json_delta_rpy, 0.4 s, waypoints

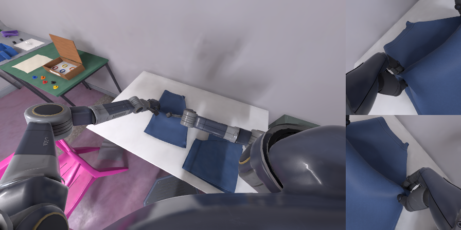R 462 -201 827, 1 -1 -100, 89 -45 1, 4, tips 17 41 123, 21 60 126, 4 59 125, -13 54 122, -28 56 109. L 584 -28 826, 4 -3 -100, -72 69 -5, 1, tips 17 -44 122, 20 -61 125, 4 -60 125, -13 -56 122, -28 -57 109. Base. Head -15 56. Camera 103 -19 1480, 54 -14 -83, -26 -97 0

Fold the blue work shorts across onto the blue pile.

{"right": {"position": {"x": 0.2, "y": -0.5, "z": 37.5}, "rotation": {"roll": 0.0, "pitch": 0.1, "yaw": 0.0}, "grip": 0.00, "thumb": {"thumb_x": 2.3, "thumb_y": 24.1, "thumb_z": -12.1}, "index": {"index_x": -1.3, "index_y": -17.9, "index_z": -7.2}, "middle": {"middle_x": 0.2, "middle_y": -8.7, "middle_z": -4.0}, "ring": {"ring_x": 0.0, "ring_y": -1.0, "ring_z": 0.0}, "little": {"little_x": 0.0, "little_y": -0.8, "little_z": 0.0}}, "left": {"position": {"x": 0.8, "y": 0.2, "z": 38.0}, "rotation": {"roll": 0.5, "pitch": 0.7, "yaw": 0.1}, "grip": 0.00, "thumb": {"thumb_x": 1.3, "thumb_y": -21.2, "thumb_z": -10.4}, "index": {"index_x": 0.3, "index_y": 17.1, "index_z": -6.0}, "middle": {"middle_x": 0.4, "middle_y": 7.8, "middle_z": -3.2}, "ring": {"ring_x": 0.0, "ring_y": 1.4, "ring_z": -0.1}, "little": {"little_x": 0.1, "little_y": 0.3, "little_z": 0.0}}}
